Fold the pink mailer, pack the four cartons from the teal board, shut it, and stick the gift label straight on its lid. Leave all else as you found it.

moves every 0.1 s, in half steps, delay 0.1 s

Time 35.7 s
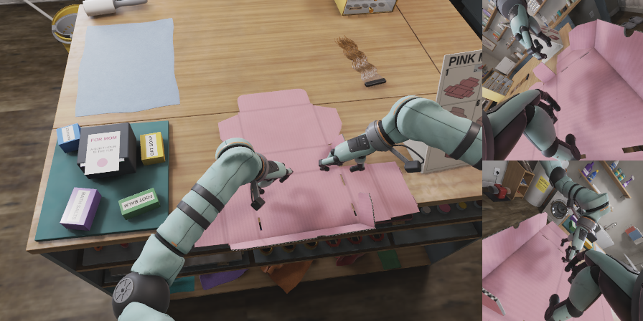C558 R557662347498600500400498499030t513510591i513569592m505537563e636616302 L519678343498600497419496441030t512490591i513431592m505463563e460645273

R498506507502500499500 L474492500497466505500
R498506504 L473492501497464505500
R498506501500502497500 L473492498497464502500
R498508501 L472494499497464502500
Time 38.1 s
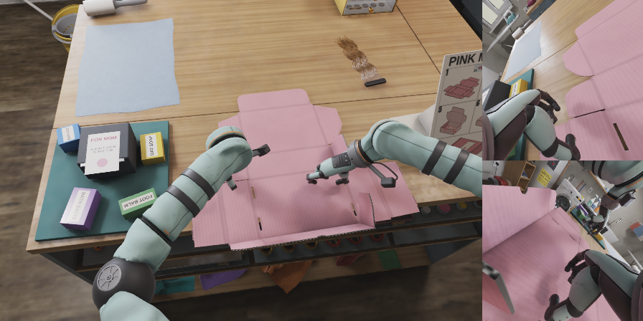C558 R554683349500600500400500500030t513510591i513569592m505537563e630627302 L491677348518596479561472425030t512490591i513431591m505463563e458632275

R500524497 L493502511496468498500
R502518496 L495500507497480500500
L500500503
hold
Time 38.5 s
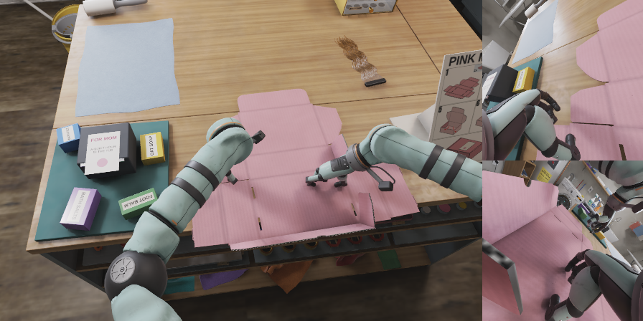C558 R554686349500600501400500500029t512511591i513569591m505537563e629629302 L489678350524595481575469441030t512490591i513431591m505463563e462631278

Rt501499500 L500498503500500500500
hold
hold
hold
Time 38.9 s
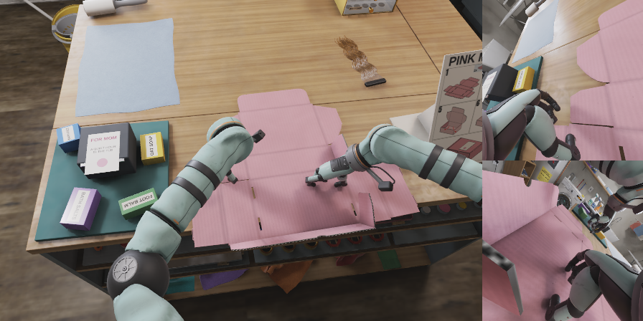C558 R554686349500600501400500500030t512510590i513569591m505537563e629629302 L490678351524595481575469442030t512490591i513431591m505463563e462631278

Rt502499500
L500508500
L501526502
Ri500501501 L502532503
Rt502498500 L501526502
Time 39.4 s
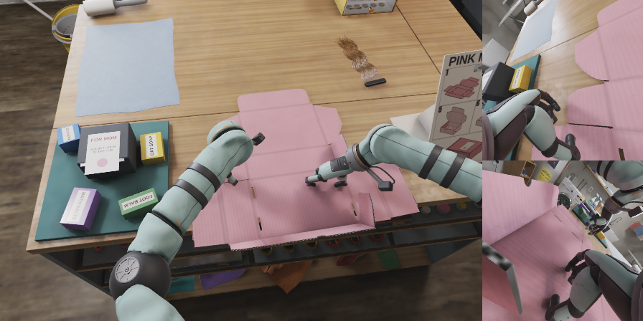C558 R554686349500600501400500500030t512510590i513568591m505537563e629629302 L490682351524595481575469442030t512490591i513431591m505463563e463633278

L506514501
Ri499501502 L508504501
L511502501
Rt503498501 L514500502i500500501
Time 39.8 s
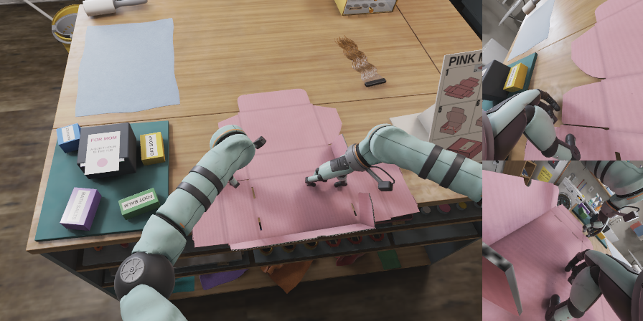C558 R554686349500600501400500500030t512510591i513568591m505537563e629629302 L491684351524595481575470441030t512490591i513431591m505463563e464634279

L514500502
hold
Rt503499500 Li500501501
hold
Ri500503501
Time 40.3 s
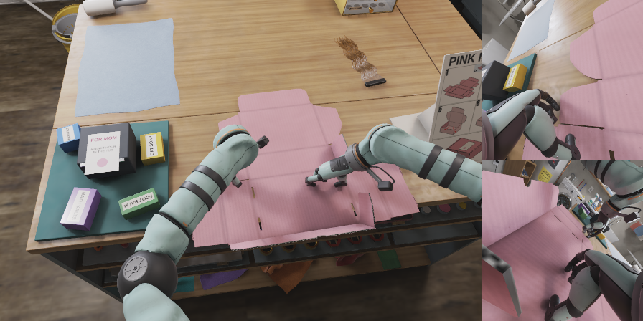C558 R554686349500600501400500500030t512510591i513568591m505537563e629629302 L492684351524595481575470442031t512490591i513430591m505463563e465634279

L504498502494500492500
L502488503485500481500i500502501
Ri499503502 L501478504479502473500
Rt503499500 L501472504477502470500
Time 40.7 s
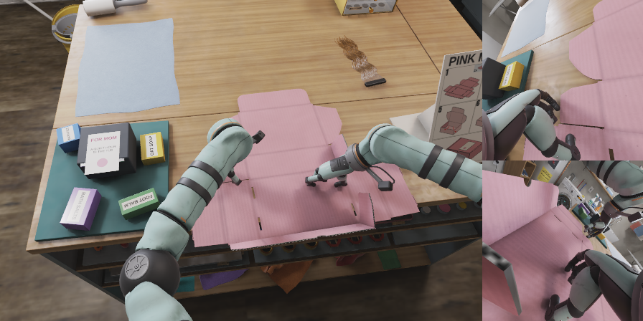C558 R554686349500600501400500500030t512510591i513568591m505537563e629629302 L492683352532591475573459445031t512490591i512429592m505463563e466634280

L505468503482502476500
L512466503i501504499
Ri499504502 L518466501i501506499
L520470500502506503500
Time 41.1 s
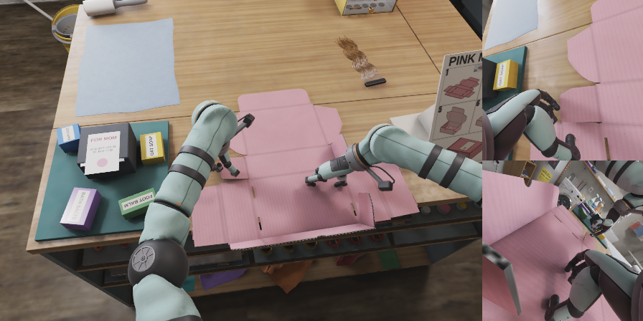C558 R554686349500600501400500500030t512510591i513568591m505537563e629629302 L493676352543583466566445449032t512490591i512428592m505463563e470630282

Rt504499500 L523474500505510503500i501507499
L524478499507512505500i501507499
L527482499507514505500
Ri499505502 L530484499508516507500
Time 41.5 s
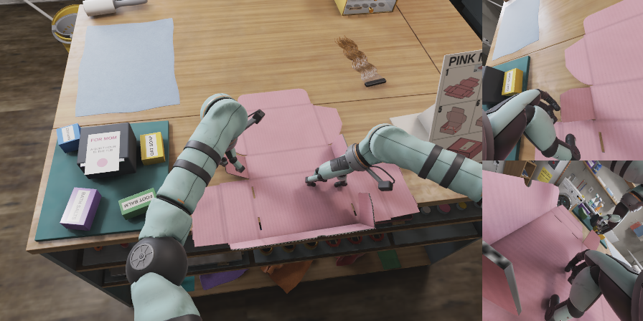C558 R554686349500600501400500500030t512510591i513568591m505537563e629629302 L496671352537587467565450443030t512490591i513431590m505463563e470627283

L532486498509516508500
L533488497509516508500
L534492498509518508500i500501502
L534496498509518508500i500500503
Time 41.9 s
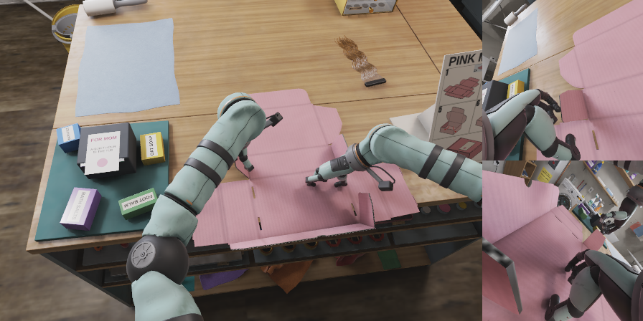C558 R554686349500600501400500500030t512510591i513568591m505537563e629629302 L501667353527591470561460432028t512490591i514435589m505463563e470626283

L534500498511518507500i500498503
Ri499505502 L534504498511518507500i499497503
R500518497499500498500 L534510498511516507500i499496503
L532516498511518507500i499495503
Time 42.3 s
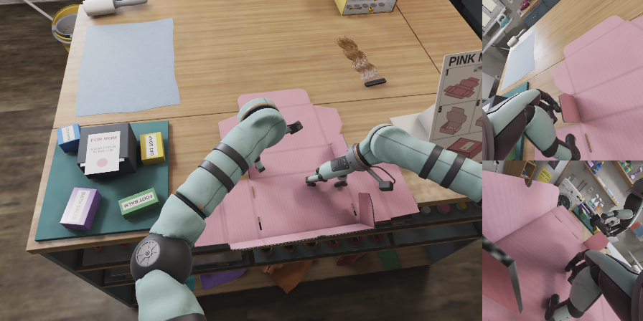C558 R554686349500600501400500500030t512510591i513569591m505537563e629629302 L508666353517596476554471421028t512490591i513436590m505463563e471626283

L530522499509518505500i499494503
L530530499509518505500
Rt505498500 L530542499509524505500i499493503
L531556501508530504500i499493502
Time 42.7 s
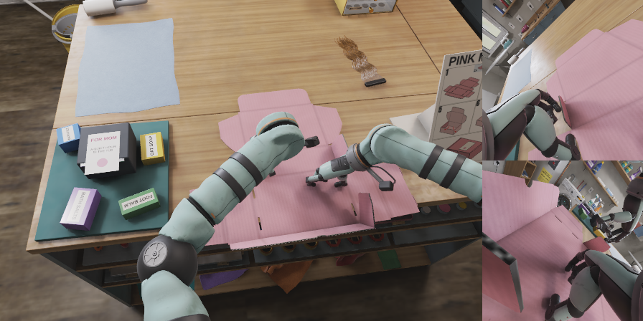C558 R554686349500600501400500500029t512511591i513569591m505537563e629630302 L515670354508598483544481412030t512490591i513432592m505463563e473629284

L532552503507534502500
L524554502506536501500i500499500
L513542500502528499500
Rt505497500 L504520499499514498500i500501499
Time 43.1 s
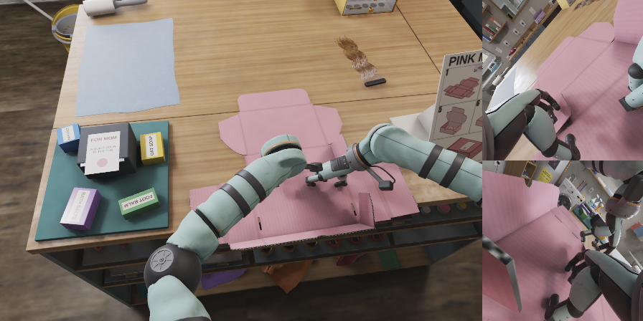C558 R554686349500600501400500499030t513510591i513569591m505537563e629629302 L520682355503599487521486403032t512490591i513428593m505463563e474637282

L501486492506506501500i500502500
L502444480517506502500i500502500
L488418471521512501500i500502500
L465420462518520501500
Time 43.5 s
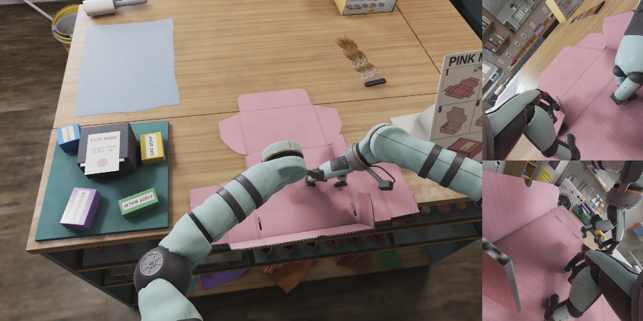C558 R554686349500600501400500499030t513510591i513568591m505537563e629629302 L521675352501600495514495401031t512490591i513430592m505463563e470637281

Rt504497500 L446434453514524499500i500501499
L435450447512528499500
L434468438510526500500
Ri498506502 L440484427507522499500
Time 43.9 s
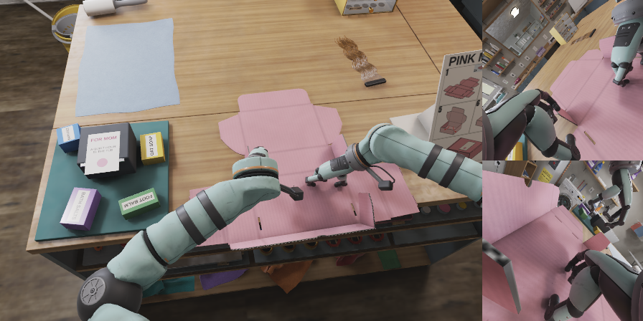C558 R554686349500600501400500499030t513510591i513568591m505537563e629629302 L509662342501600507495507400030t512490591i513431591m505463563e452633271

L446496425504518499500
Rt504498500 L450504430503516500500
L452514439503516500500
L455522449503516498500
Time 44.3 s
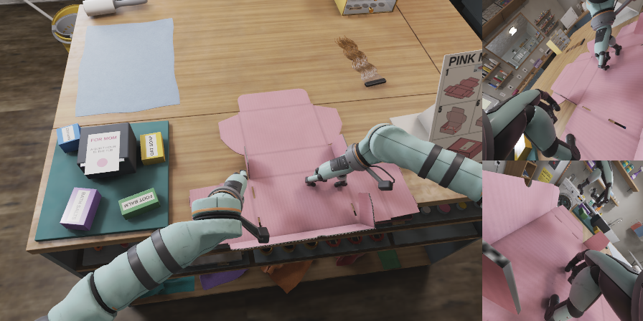C558 R554686349500600501400500499030t513510591i513568591m505537563e629629302 L498662326502599512481512403030t512490591i513431591m505463563e436632255

L466520466502512499500
L483510485500506500500
L498502497
Ri498507502
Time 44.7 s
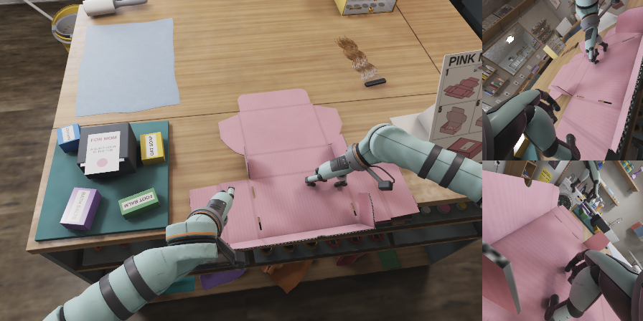C558 R554686349500600501400500499030t513510591i513568591m505537563e629629302 L493666319504599514474514404030t512490591i513431591m505463563e429631243

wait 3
L501500502
hold
hold
Ri498508503 L501498502
hold
L500504497
L500524474506500498500
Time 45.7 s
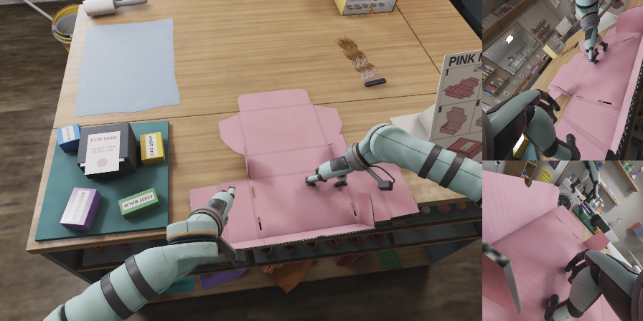C558 R554686349500600501400500499030t513510591i513568591m505537563e629629302 L493666320503599513474514404030t512490591i513431591m505463563e429631243

L501542449512500496500
L501546446513500495500
Ri498508502 L502544458512500496500
L503538472510500497500
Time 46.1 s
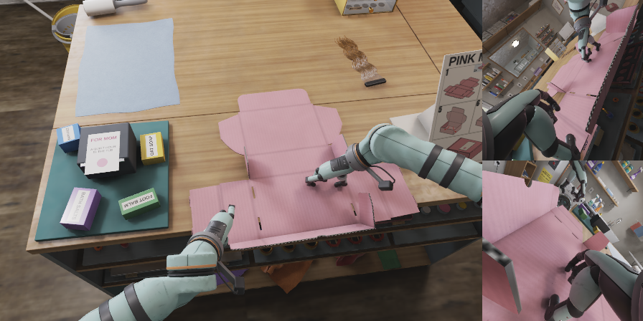C558 R554686349500600501400500499030t513510591i513568591m505537563e629630302 L493673311506598521475522406030t512490591i513431591m505463563e427635234

L509532485510500497500
L532528505
L554520521500500500500
L541510529492502503500
